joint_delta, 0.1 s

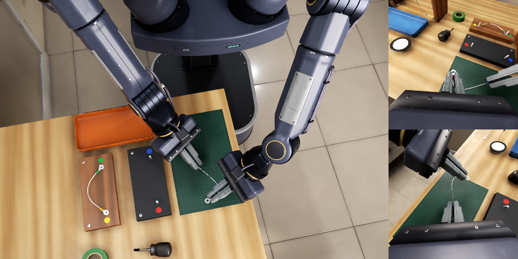R joints 5 41 8 114 138 4 -5, 525 -86 51, 48 43 -76, 67 -75 -1, 4. L joints -14 60 -7 80 55 29 77, 614 -48 49, 29 -65 -71, -91 -41 0, 4. Torso joints 491. Camera 785 -110 950, -36 3 -93, 10 100 0

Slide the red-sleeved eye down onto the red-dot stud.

R463459427554533546513496 L455505504509510466530496
